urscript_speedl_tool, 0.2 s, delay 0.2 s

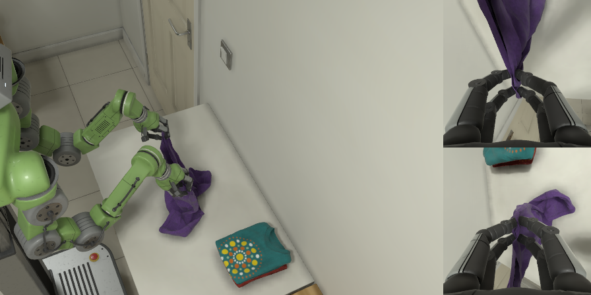R -62 1423 913, 43 88 21, -76 48 -44, 0, tips 17 -4 146, 18 8 148, -18 6 148, -18 -9 148. L -158 1421 1145, 43 88 20, -90 44 2, 0, tips 18 2 147, 18 -14 146, -18 -8 148, -18 8 148. Base. Camera 1658, 4 79 61, 100 -5 0

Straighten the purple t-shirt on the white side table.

speedl(in_tool([0.000, -0.082, -0.100, 0.40, 0.02, 0.13]), a=5) # right
rq_move(255) # right
set_thumb([0.000, 0.000, 0.000]) # right
set_index([0.000, 0.000, 0.000]) # right
set_middle([0.000, 0.000, 0.000]) # right
set_ring([0.000, 0.000, 0.000]) # right
speedl(in_tool([-0.036, -0.056, -0.107, 0.38, -0.11, -0.37]), a=5) # left
rq_move(255) # left
set_thumb([0.000, 0.000, 0.000]) # left
set_index([0.000, 0.000, 0.000]) # left
set_middle([0.000, 0.000, 0.000]) # left
set_ring([0.000, 0.000, 0.000]) # left
set_base([0.000, 0.000, 0.00])
